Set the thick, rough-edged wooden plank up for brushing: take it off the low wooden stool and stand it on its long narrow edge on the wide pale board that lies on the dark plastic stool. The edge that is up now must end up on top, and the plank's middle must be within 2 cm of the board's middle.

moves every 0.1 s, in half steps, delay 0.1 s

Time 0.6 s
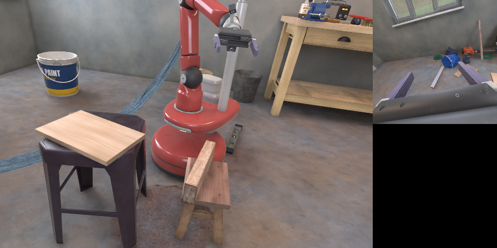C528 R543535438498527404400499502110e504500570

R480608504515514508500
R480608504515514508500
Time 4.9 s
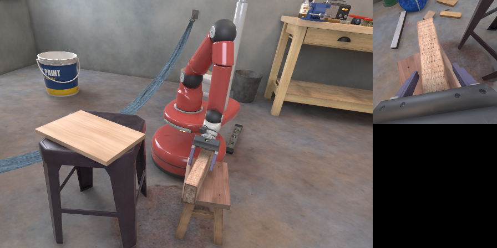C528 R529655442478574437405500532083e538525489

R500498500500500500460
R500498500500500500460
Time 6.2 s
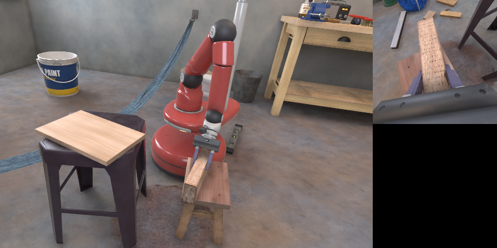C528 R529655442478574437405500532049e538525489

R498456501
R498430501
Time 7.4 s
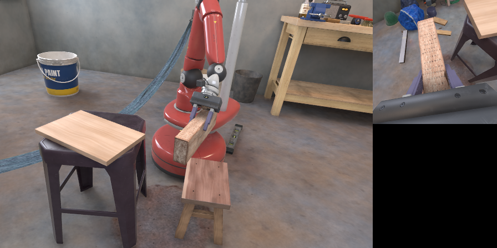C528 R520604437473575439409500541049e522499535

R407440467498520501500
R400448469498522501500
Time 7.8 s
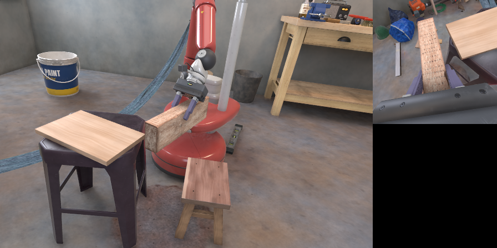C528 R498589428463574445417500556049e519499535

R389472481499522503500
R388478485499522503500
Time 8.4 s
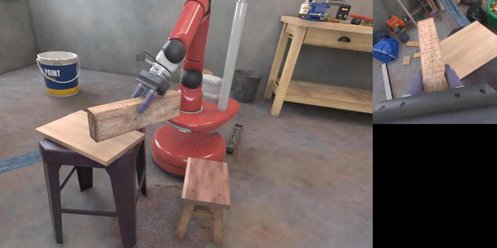C528 R462583422450575456434500575049e516502523

R385502514498522501500
R388506517500520500500
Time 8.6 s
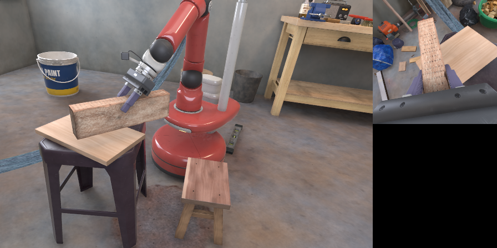C528 R449584423446575460441500580049e513504519

R395514519500518500500
R404520522498516501500
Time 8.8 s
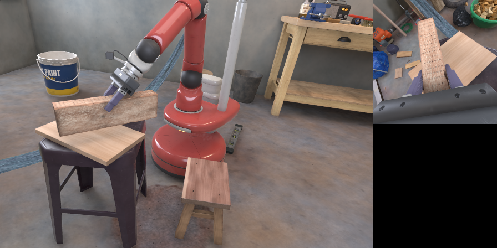C528 R440584424444575464445500584049e510506514

R429528521499514503500
R455530517500510500500
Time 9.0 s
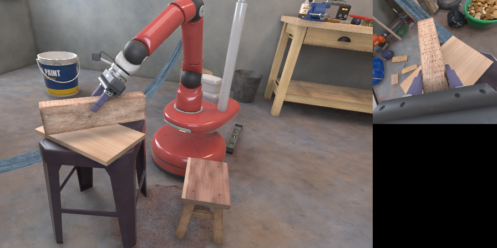C528 R426588426442575468452500588049e506508511

R481520506
R495508504
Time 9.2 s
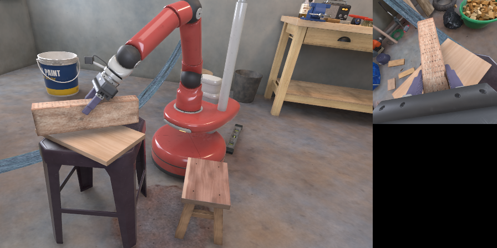C528 R420592428440574471456500590049e504510507

hold
hold
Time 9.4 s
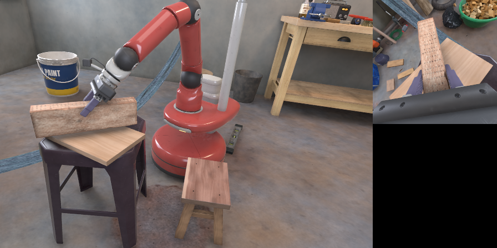C528 R419593428440575471456500590049e503510507

hold
R501496502
R501500502
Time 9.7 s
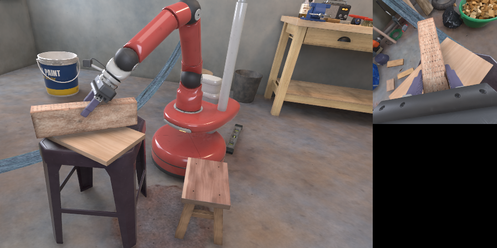C528 R419593428440575471456500590049e503510507

R501504502
R501506502
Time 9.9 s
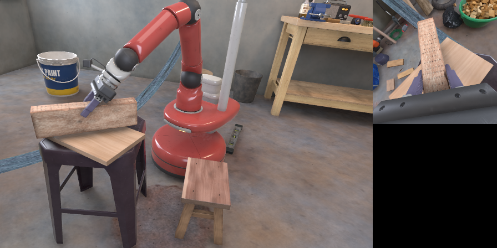C528 R419594428440575471456500590049e503510506

R501508502
R503508501
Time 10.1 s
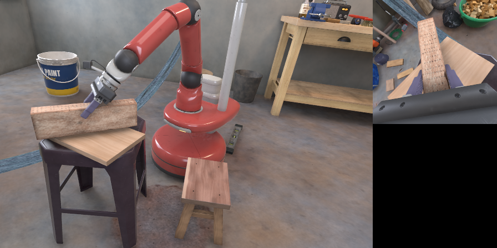C528 R419595428440575471456500590049e503511506

R503506503
R501506504
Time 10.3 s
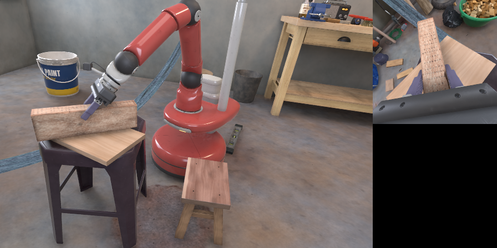C528 R419596428440575471456500590049e503511505

R501508502
R501496502
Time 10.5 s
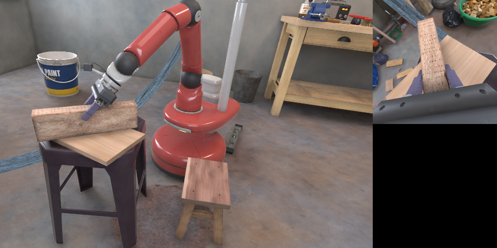C528 R420597428440574471456500590049e504511505

hold
hold
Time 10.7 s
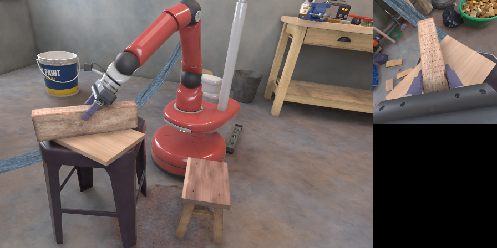C528 R420597428440574471456500590049e504511505

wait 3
R498498501500500500536
hold
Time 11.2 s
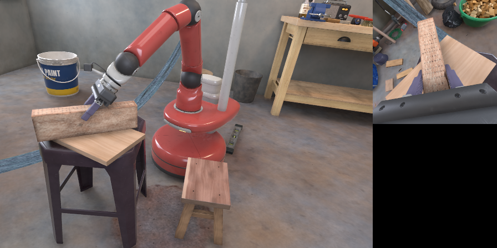C528 R420597428440574471456500590049e504511505

hold
hold
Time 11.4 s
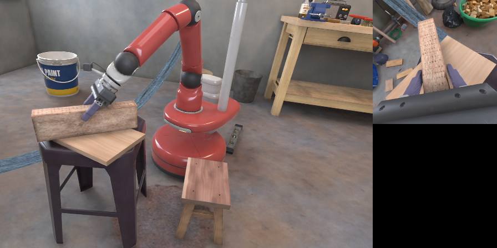C528 R419596428440574471456500590057e503511505

hold
R501500502
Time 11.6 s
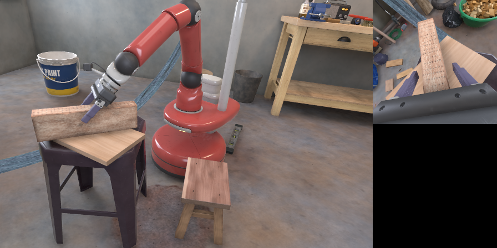C528 R419596428440574471456500590085e503511505

hold
hold
R503488503
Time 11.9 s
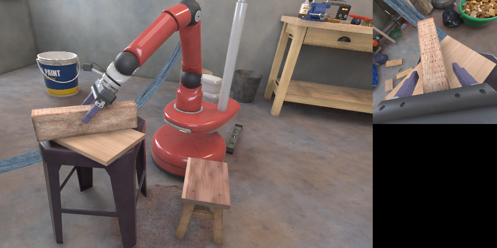C528 R419597428440574471456500590085e503511505

R506474504
R511448507
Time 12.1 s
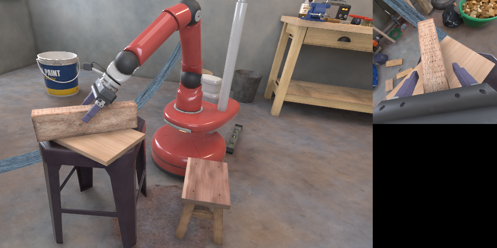C528 R420595428440574471456500590085e504511505

R518428511
R523418514
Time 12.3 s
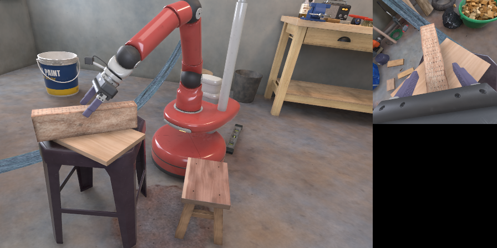C528 R421589429440574471456500590085e504509508

R526422515
R523432514
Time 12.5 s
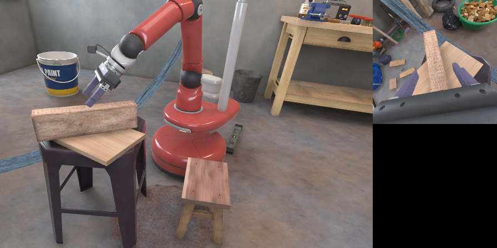C528 R423582430440574471456500590085e505506514

R518446511
R513466506
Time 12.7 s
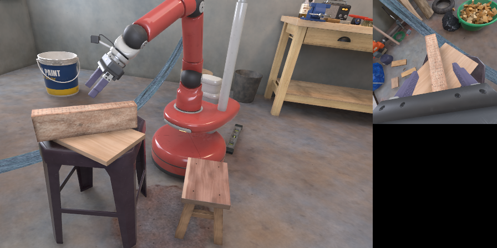C528 R426573431440574471456500590085e507504518

R508482504
hold
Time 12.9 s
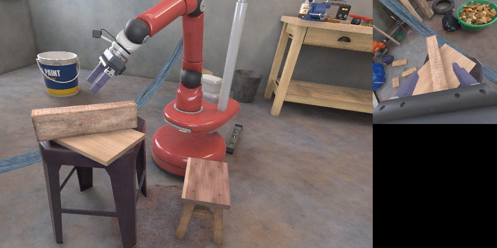C528 R428571432440574471456500590085e507503520

hold
hold
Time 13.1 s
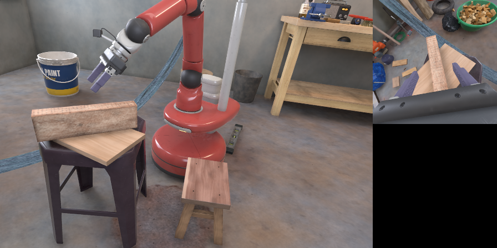C528 R428570432440574471456500590085e507503521

hold
hold
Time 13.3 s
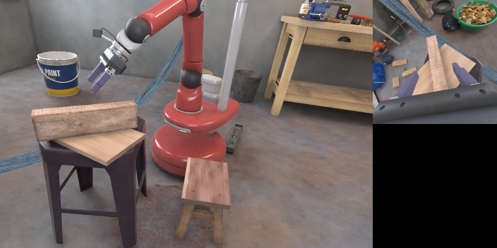C528 R428570432440574471456500590085e507503521

hold
hold
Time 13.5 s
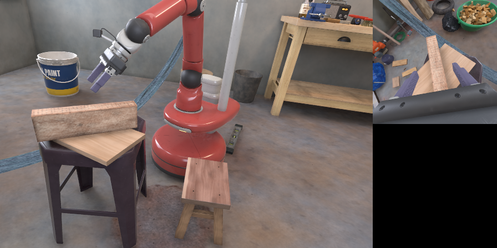C528 R428570432440574471456500590085e507503521

hold
hold
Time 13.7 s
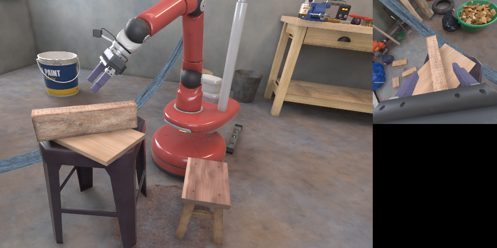C528 R428570432440574471456500590085e507503521

done
